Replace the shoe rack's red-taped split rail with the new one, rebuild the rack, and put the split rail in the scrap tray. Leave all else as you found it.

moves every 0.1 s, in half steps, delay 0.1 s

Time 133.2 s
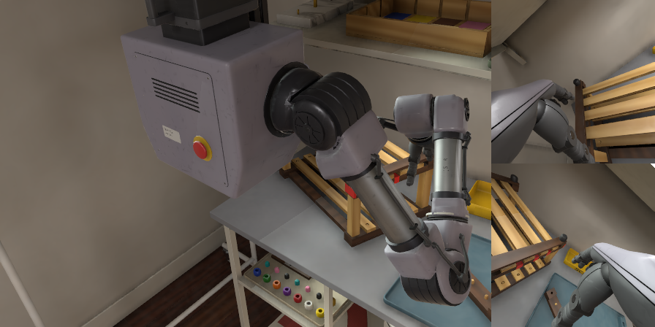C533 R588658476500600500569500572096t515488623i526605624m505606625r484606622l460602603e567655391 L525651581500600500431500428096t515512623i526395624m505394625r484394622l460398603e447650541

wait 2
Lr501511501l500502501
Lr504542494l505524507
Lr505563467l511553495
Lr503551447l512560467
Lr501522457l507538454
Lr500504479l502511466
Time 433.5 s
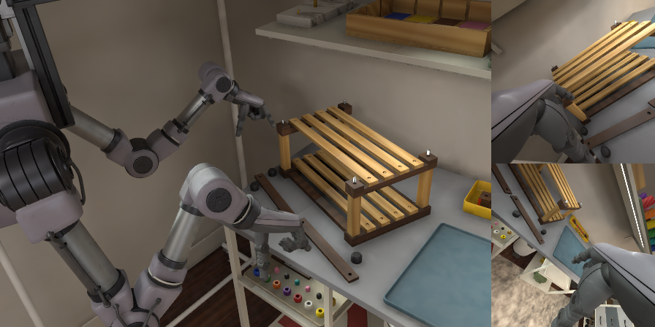C533 R502662413522593470581500558071t515488623i526605625m505543575r489540566l473537560e427676395 L486670569503600494410500457072t515512623i526395625m505457574r489460566l473462560e408661521

B489509500
hold
hold
hold
hold
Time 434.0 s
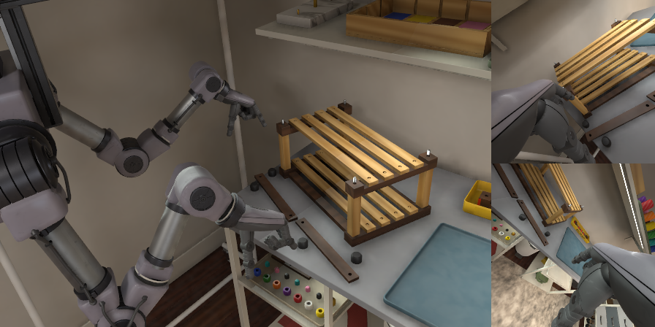C533 R497662415522593470581500558071t515488623i526605625m505543575r489540566l473537560e420676397 L481670571503600494410500457072t515512623i526395625m505457574r489460566l473462560e400661523

hold
R512504503t500506501i500498500 L502508499t500498500i500504501
R526510510502502500500t500509501i499495501 L505518495t499495501i499508501
R543520527507506504500t500512501i499493501 L511534490500498500500t500492501i499510501
R555526546515510508500t500511499i499491500 L515544487499498498500t500491501i499510500
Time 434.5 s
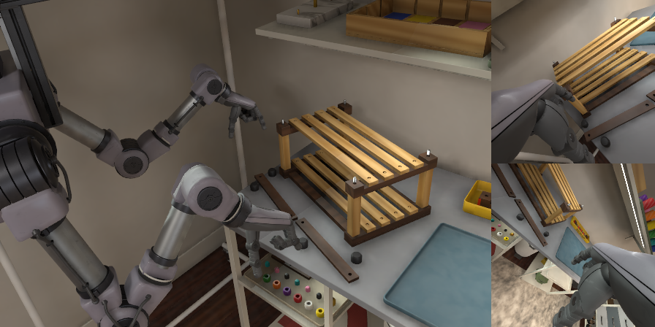C533 R501663416521593471582500557062t515495624i525601625m505543575r489540566l473537560e421676398 L482673570503600494410500457065t515509624i525402626m505457574r489460566l473462560e400661523

R559530562520514511500t500511494i499490500 L518550486499498498500t500490501i499510497
R555536571524516512500t500511489i499490495 L517550488t500490497i499510492
R543546576522514510500t500510486i499490491 L516552485500498498500t500489491i499510488
R535558578519510507500t500509489i499490487 L516554485499496498500t500489487i499509487
R528566579514508503500t500504494i499491488 L515554487499496498500t500490487i500504493
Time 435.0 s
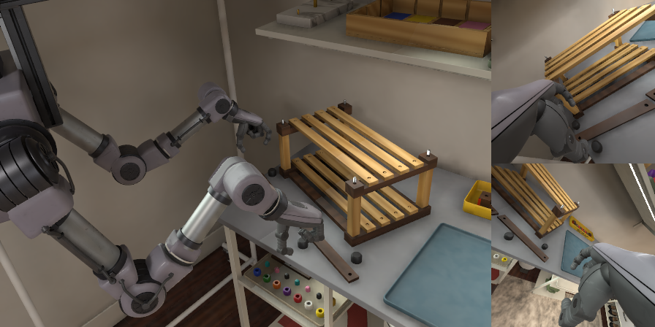C533 R514674435508599486588499547035t515514612i524583619m505543575r489540566l473537560e427673412 L487687566504600493410501455038t515491619i524419616m505457574r489460566l473462560e399663518

R526572580512508503500t500503498i500496493 L518554486t500496493i500504496
R524572578512508503500i500496498 L518554486500498498500t500496496i500503499
R524572580512508503500t501506499i500496499m500500499r500500499l500500499 L518556486t500499500i500501499
R524572580512508501500t500501500i500498500r500499500 L515554487499498498500t500493498i499506498m500500498r500500498l500500498
R524574580512506501500r500500501 L517552488499496496500t500499500i500501500m500500499r500500499l500500499
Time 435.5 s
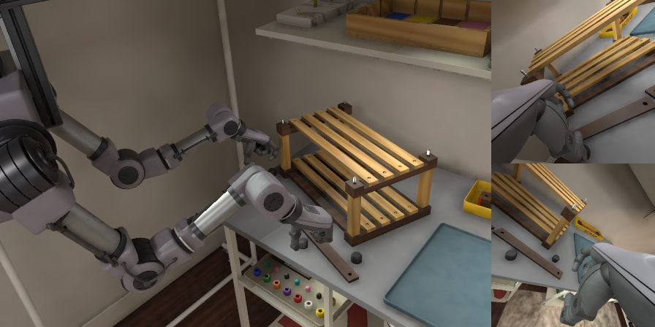C533 R521693456504600497592498540024t516520608i523574610m505543574r489540566l473537559e425671427 L491702562506600492411501454028t515484609i523425610m505457574r489460566l473462560e399664514

R524572578512506503500r500500501 L518554486t500497499i500504499
R524572578512508503500m500500501l500500501 L518554484500498498500t500501500i500498501m500500501r500500501l500500501
R524572580512508503500 L518552486500498498500
R522572577512508503500 L515552487499498498500
R523570574512506501500 L515552487499498498500i500499500
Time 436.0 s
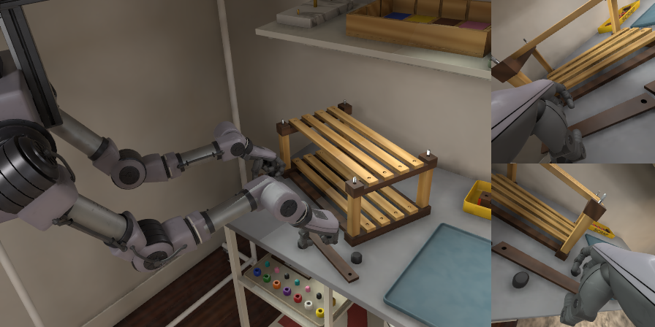C533 R528712478500600507594498534025t516518608i523575610m505543574r489540567l473537560e429666436 L496716559508599492413503451025t515481608i523426610m505457574r489460566l473462560e401663512

R518562560510506500500 L513546491
R511546540 L508534494500498498500
R505530520 L503522497
R502516507
L500502500
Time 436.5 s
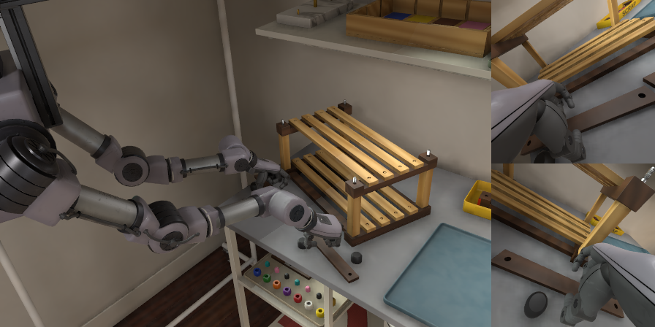C533 R531725490499599512595497530025t516518608i523575610m505543575r489540567l473537560e438659442 L498725557509599491413504450025t515481608i523426610m505456574r489460566l473462560e403661512

R502500499502500500500
hold
hold
hold
R500508502 L500508500
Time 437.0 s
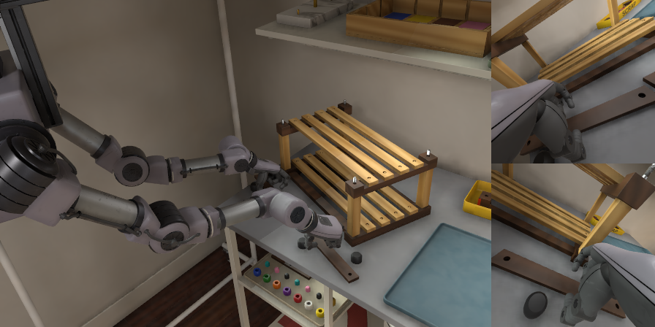C533 R531725490499599513595497530025t516518608i523575610m505543575r489540567l473537560e438658441 L498725557509599491413504450025t515481608i523426610m505456574r489460566l473462560e403661512

R502516500 L500514500
R502522500 L500520500
R502526500500502500500t500503500i500498500 L500524500t500497500i500502500
R502524500t500506500i500495500 L500522500t500494500i499505500
R502514500 L500514502
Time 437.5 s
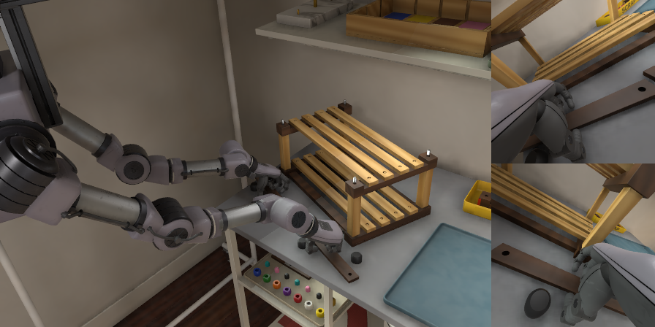C533 R532730490499599513596497529024t516520608i523574610m505543575r489540567l473537560e440657442 L498730557509599491413504450023t515480608i523427610m505456574r489460566l473462560e404660513

R500506500i500495500 L500506500500498500500i500505500
Ri500495500 Li500505500
Ri500495500 Li500505500
Rt500498500i500499499 L498504500t500502500i500501499
Rt500502499i500497498m500500498r500500498l500501498 Lt501498499i500503498m500500498r500500498l500500498
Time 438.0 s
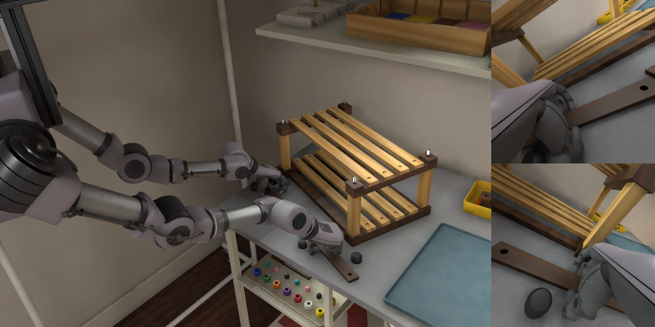C533 R532731490499599513596497529017t515524608i523567610m505543575r489540567l473537560e442656442 L499731557509599492414504449017t515476608i523433610m505456574r489460566l473462560e405660514

Rt501506499i500494497m500500497r500500497l500500497 Lt501494499i500506497m500500497r500500497
Rt501507498m500500497r500500497 Lt501494499m500500497l500500497
Rt501508498i500492497m500500497r500500497l500500498 Lt500492498i499508497m500500497r500500497
Ri499492497m500500497r500500497l500500498 Lm500500497r500500497l500500498
R500494500m500500497r500500497l500500498 L500496500i499508497m500500497l500500498
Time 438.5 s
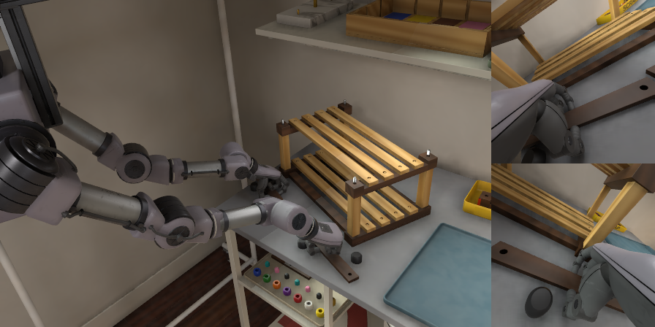C533 R532731490499599513596497529015t516525607i523566609m505543571r489540563l473538557e442656442 L498731557509599491414504449015t516475607i523434609m505456570r489460562l473462556e405660514

R500488500m500500497r500500497l500500498 L500490500m500500497r500500497l500500498
R500476500m500500497r500501497l500500498 L500476500t501493498m500500497l500500498
R502466500 L500466500
R502456499500502500500m500500497r500501498l500501498 L500458502500498500500m500500497r500499498l500499498
R502450492500506500500 L499448504500494500500
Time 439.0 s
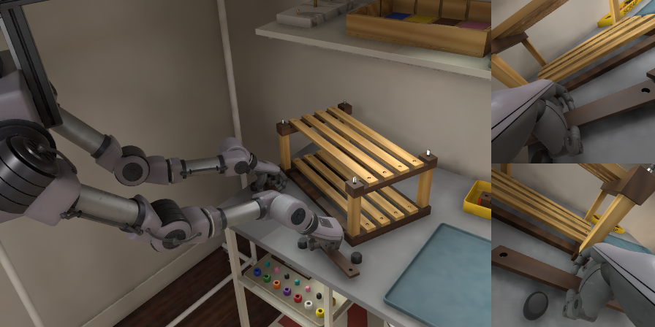C533 R532726490499599513596497529015t515525608i523566609m505543566r488541558l473538554e439658442 L498726557509599491414504449015t515475608i523434609m505456566r489460559l473462554e403661512

R504432483500512500500m500501497r500501498l500501498 L496430509500486500500
R509418473500520500500 L494418517500476502500t502493498m500499498r500499498l500499499
R510404467500526500500 L492404523500470502500
R511398464498530501500m500501499r500501499l500501499 L491398527500468500500
R509398463498530501500 L490398526500466500500r500499500l500499499
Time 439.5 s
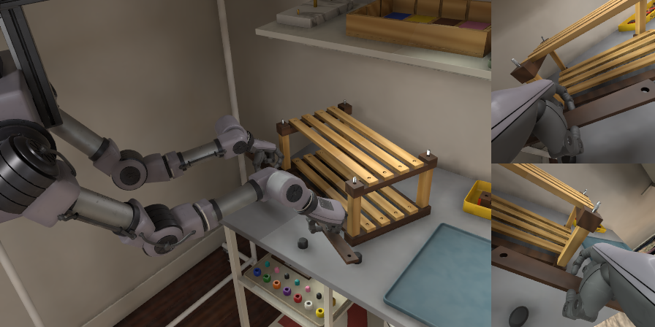C533 R533705483502599513599497513015t515525608i523566609m505545563r488542556l473539551e434661441 L497705561510599493425503434015t515475608i523434609m505455563r488458556l472461552e402662509

R511398464500530502500 L490396526500466502500
R511396464500530502500 L491394527500466502500
R511400464500528502500 L492400525500466502500
R509416469500524502500 L493414521500472502500
R508432475498520500500 L494432515500478500500
